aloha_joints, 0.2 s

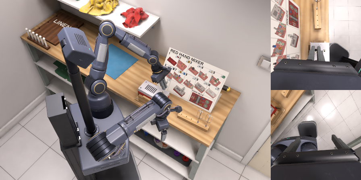R joints -41 -12 -21 108 -23 91 23, 296 -242 346, 0 1 -100, -1 -100 -1, 110. L joints 15 24 27 109 -18 36 -38, 475 116 181, 23 -37 -90, -85 -53 -1, 8. Torso joints 576. Base. Camera 17 -838 1484, 17 60 -79, 95 -30 -2
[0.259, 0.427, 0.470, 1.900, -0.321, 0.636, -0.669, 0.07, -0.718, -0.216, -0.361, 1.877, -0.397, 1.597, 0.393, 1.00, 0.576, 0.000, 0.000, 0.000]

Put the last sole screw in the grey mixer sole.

[0.441, 0.293, 0.518, 2.004, -0.211, 0.637, -0.831, 0.00, -0.718, -0.216, -0.361, 1.877, -0.398, 1.596, 0.393, 1.00, 0.576, 0.000, 0.000, 0.000]
